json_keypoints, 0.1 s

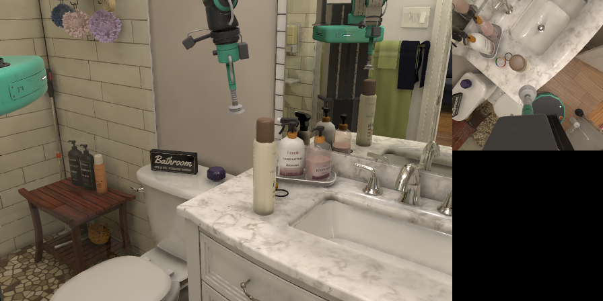R 584 180 299, 14 6 -99, 1 -100 -6, 40. Camera 453 -820 547, 10 94 -33, 99 -11 -1
{"arm": {"points": [567.6, 173.6, 417.3, 584.0, 210.4, 300.3, 584.3, 150.5, 296.9]}}

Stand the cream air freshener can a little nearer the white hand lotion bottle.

{"arm": {"points": [609.2, 188.1, 416.6, 628.7, 226.5, 300.7, 629.1, 166.6, 296.4]}}
